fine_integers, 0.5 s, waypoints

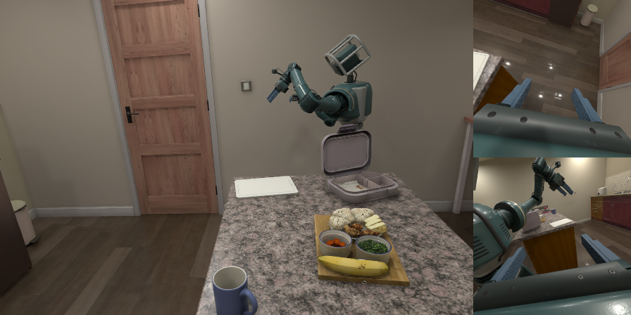R 383 -76 255, -27 96 -7, 96 27 1, 110. L 382 393 336, 58 35 -74, 51 -86 0, 80. Base. Camera -396 1997 597, 51 -80 -32, -85 -52 -7
38321,-7598,25519,-10408,-13899,-9857,11000,38199,39294,33627,-26620,-7271,-10313,7961,0,0,0

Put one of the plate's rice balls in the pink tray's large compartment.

38316,-7539,25528,-10410,-13907,-9849,11000,38189,39352,33613,-26630,-7273,-10318,7961,-15824,-3548,-869
